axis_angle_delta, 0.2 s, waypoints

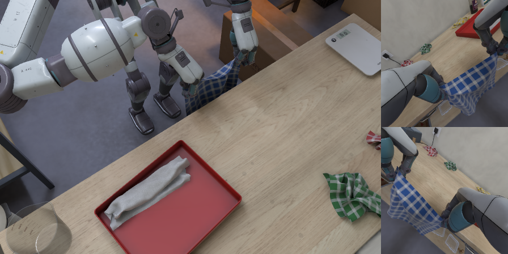R 536 -105 926, -5 0 -100, 98 18 -5, 0, tips 18 52 153, 30 62 155, 4 60 154. L 539 105 926, -5 0 -100, -99 16 5, 0, tips 18 -54 153, 31 -63 155, 6 -64 156. Base. Camera 1067 -472 1790, -41 29 -87, 58 81 0

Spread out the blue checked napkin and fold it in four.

right position: 0.0 0.0 0.0; rotation: -0.86 0.21 -0.46 0.1; thumb: 0.8 3.3 -1.5; index: -0.1 -2.4 -1.1; middle: 0.3 -1.0 -0.5
left position: 0.0 0.0 0.0; thumb: 0.8 -3.5 -1.6; index: -0.3 2.4 -1.1; middle: 0.1 1.4 -0.8
base: 0.0 0.0 0.0
